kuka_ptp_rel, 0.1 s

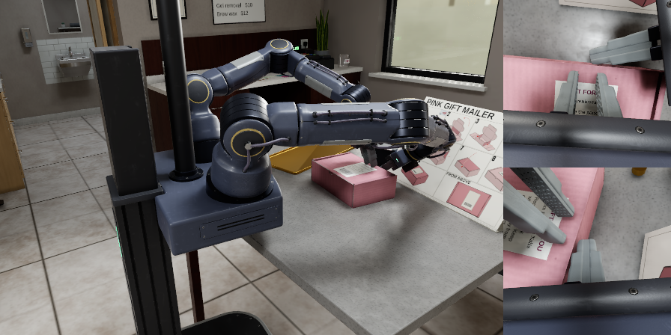R joints 21 84 46 48 -23 70 -99, 600 -41 64, -20 72 -67, 96 27 1, 0. L joints 3 73 46 84 -92 63 75, 567 -24 92, 34 -1 -94, -3 -100 0, 20. Torso joints 578. Base. Camera -245 -912 545, 38 85 -37, 91 -42 -4

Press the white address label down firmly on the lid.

; hold
